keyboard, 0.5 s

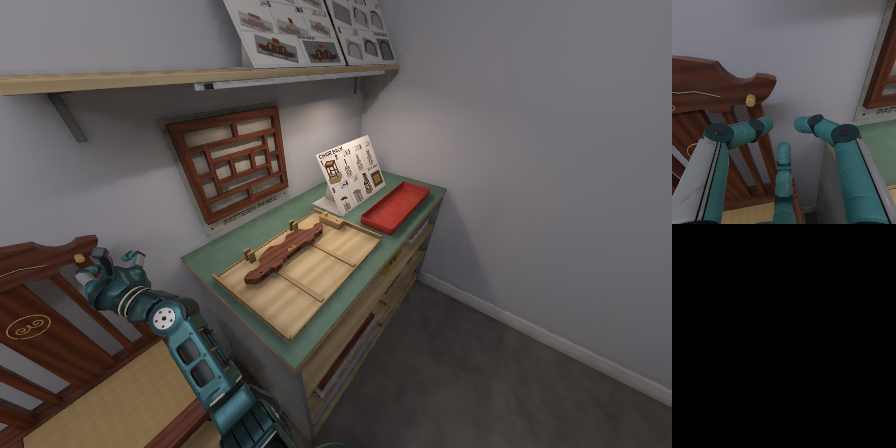R -521 400 378, -71 15 69, 63 58 52, 30, tips 0 -24 152, 20 12 152, -21 12 152. Base. Head 67 36. Camera 607, 0 59 81, 100 0 0

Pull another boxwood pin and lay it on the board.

> a72 r12 w7 i8 q5 j2 x1
